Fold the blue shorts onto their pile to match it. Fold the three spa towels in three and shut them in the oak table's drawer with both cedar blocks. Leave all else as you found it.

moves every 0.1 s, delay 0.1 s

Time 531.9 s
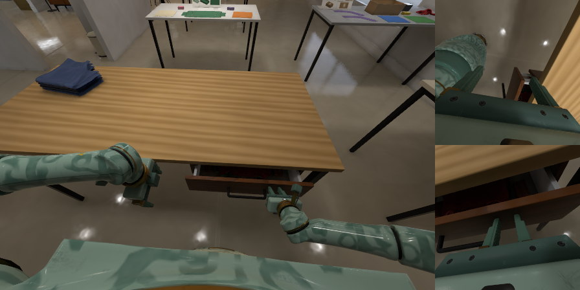C553 R566663313504563577600501495030e622589250 L452630298501599514505486599100e383565271

R502499518
R502499517
R502499516
R501498511
R501498506
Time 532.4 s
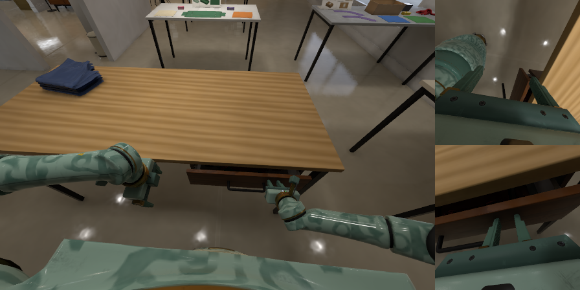C553 R567663321504563578600500495030e620588254 L452630298501599514505486599100e383565271

hold
R501499503502500500500
hold
hold
hold
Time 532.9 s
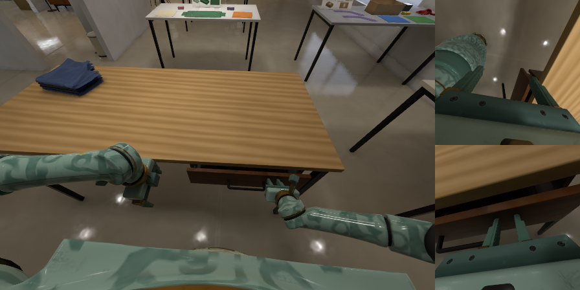C553 R567662322504562578600500494030e620588254 L452630298501599514505486599100e383565271

R501499504
R501499505
R501499507
R501499507
R501499507
R501499507
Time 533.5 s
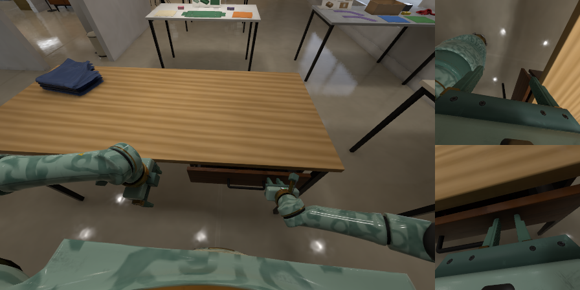C553 R567662323504562578600500495030e619588255 L452630298501599514505486599100e383565271

R501499507
R501499507
R501499507
R501499507
R501499506
